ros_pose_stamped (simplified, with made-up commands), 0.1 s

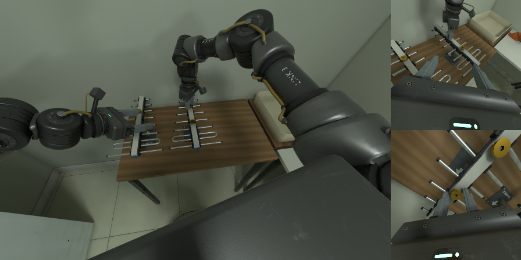R 646 -192 177, 0 0 -100, -65 76 0, 34. L 488 35 321, 37 -76 -53, -90 -44 0, 80. Base. Head -21 53. Camera 120 -26 684, 57 -21 -80, -35 -94 0
right_pose: {position: {x: 0.6459, y: -0.1922, z: 0.1774}, orientation: {x: 0.347, y: -0.938, z: 0.001, w: 0.001}}
right_gripper: {position: 0.0335}
left_pose: {position: {x: 0.4879, y: 0.0346, z: 0.3209}, orientation: {x: 0.743, y: -0.461, z: 0.411, w: 0.258}}
left_gripper: {position: 0.0803}
base: {forward: 0.0000, left: 0.0000, turn_left: 0.000}
head: {pan: -0.358, tilt: 0.921}

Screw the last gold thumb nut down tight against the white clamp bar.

right_pose: {position: {x: 0.6452, y: -0.1921, z: 0.1773}, orientation: {x: 0.571, y: -0.821, z: 0.001, w: 0.000}}
left_pose: {position: {x: 0.4875, y: 0.0348, z: 0.3213}, orientation: {x: 0.743, y: -0.460, z: 0.412, w: 0.257}}
